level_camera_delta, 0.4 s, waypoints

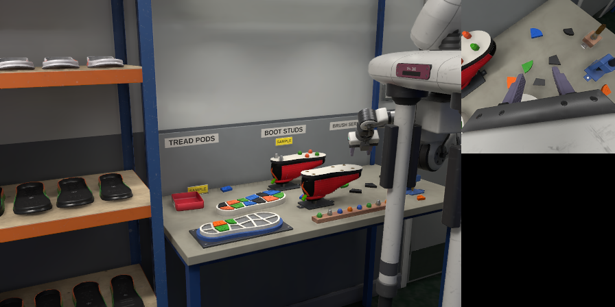R 529 416 1711, 12 73 68, 99 -9 -8, 55. Base. Camera 597, 0 23 97, 100 2 0

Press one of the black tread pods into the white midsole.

R579608574505503508500 B500500500
